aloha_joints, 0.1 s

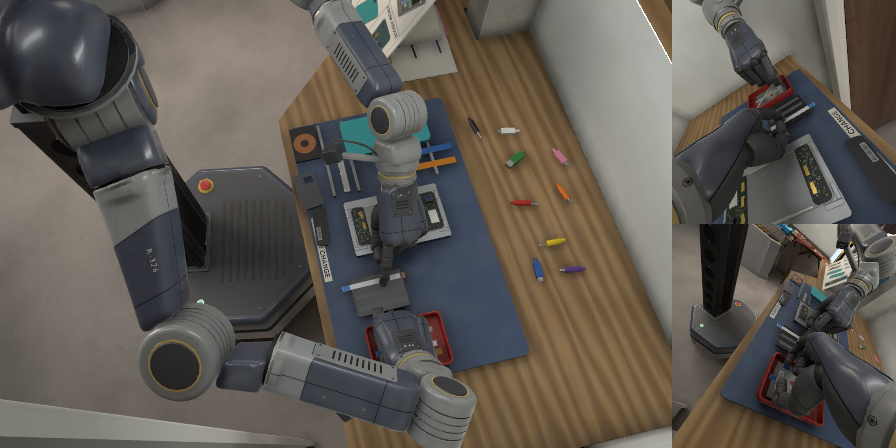R joints 71 61 -75 54 89 -105 -113, 390 -438 40, -9 -1 -100, -14 99 0, 11, tips 17 29 107, 17 67 108, 6 44 74, -10 40 66, -22 39 59. L joints -19 53 -63 51 69 -48 -24, 402 -262 20, -14 -10 -98, -17 98 -8, 0, tips 33 -78 95, 29 -110 122, 5 -40 64, -10 -37 59, -22 -37 54. Torso joints 647. Base. Camera 342 -577 920, -2 37 -93, 100 -5 -4
[-0.338, 0.917, -1.094, 0.898, 1.213, -0.844, -0.423, 0.00, 0.033, -0.078, 0.095, 0.029, -0.110, 0.122, 0.005, -0.040, 0.064, -0.010, -0.037, 0.059, -0.022, -0.037, 0.054, 1.232, 1.061, -1.301, 0.936, 1.553, -1.825, -1.975, 0.11, 0.017, 0.029, 0.107, 0.017, 0.067, 0.108, 0.006, 0.044, 0.074, -0.010, 0.040, 0.066, -0.022, 0.039, 0.059, 0.647, 0.000, 0.000, 0.000]

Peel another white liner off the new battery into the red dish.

[-0.351, 0.923, -1.101, 0.879, 1.205, -0.855, -0.414, 0.00, 0.033, -0.078, 0.095, 0.027, -0.103, 0.124, 0.005, -0.041, 0.064, -0.010, -0.038, 0.059, -0.022, -0.037, 0.055, 1.231, 1.072, -1.291, 0.947, 1.559, -1.839, -1.960, 0.10, 0.017, 0.030, 0.107, 0.017, 0.066, 0.108, 0.006, 0.044, 0.074, -0.010, 0.040, 0.065, -0.021, 0.039, 0.059, 0.647, 0.000, 0.000, 0.000]
